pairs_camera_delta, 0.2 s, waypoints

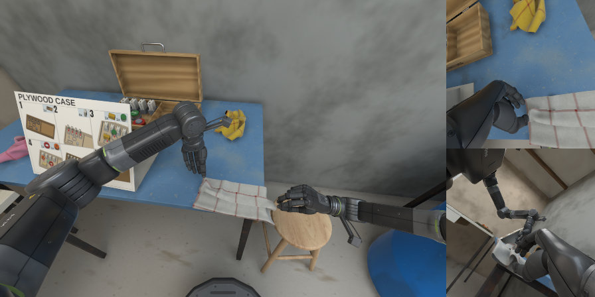R 197 191 585, -86 26 44, -50 -64 -58, 18, tips 15 30 124, 24 63 125, 6 63 125, -10 40 66, -22 39 60. L -69 79 608, 13 95 30, 22 26 -94, 21, tips 15 -29 124, 21 -65 126, 4 -65 125, -13 -65 122, -28 -68 109. Base. Head 0 42. Camera 560, 0 -69 -73

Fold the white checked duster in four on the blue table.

R: position x=-16 y=-2 z=+1 grip=+1 thumb thumb_x=+0 thumb_y=+0 thumb_z=+1 index index_x=+0 index_y=+0 index_z=+0 middle middle_x=+0 middle_y=+0 middle_z=+0 ring ring_x=+0 ring_y=+0 ring_z=+0 little little_x=+0 little_y=+0 little_z=+0 | L: position x=+2 y=+18 z=+6 rotation rx=-0.1 ry=+0.0 rz=+0.0 grip=-1 thumb thumb_x=+0 thumb_y=+0 thumb_z=+0 index index_x=+0 index_y=+0 index_z=+0 middle middle_x=+0 middle_y=+0 middle_z=+0 ring ring_x=+0 ring_y=+0 ring_z=+0 little little_x=+0 little_y=+0 little_z=+0 | base forward=+0 left=+0 turn_left=+0.0 | head pan=-0.1 tilt=+0.0
